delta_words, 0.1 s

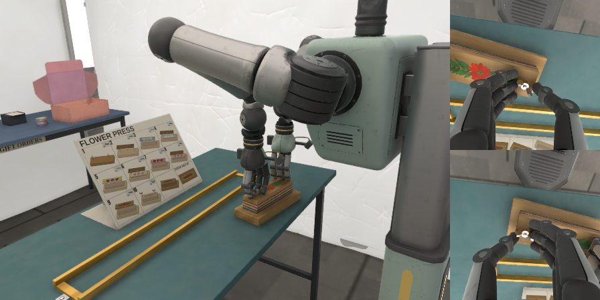R 185 457 1081, -1 100 -1, -41 -1 -91, 20, tips 0 -19 145, 23 16 147, 0 18 147, -23 16 147. L 75 462 960, 0 100 1, -53 0 -85, 24, tips 0 21 145, 23 -20 147, 0 -20 147, -23 -20 147. Base. Camera 554, -1 32 95, 100 3 0

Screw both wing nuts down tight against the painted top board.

R left 1 away 1 cw 1 close 15t500505498i500503500m500495499r500502500 L down 6 near 1 tipnear 1 open 6t500500500i500495502m500494502r500494502 B500500500
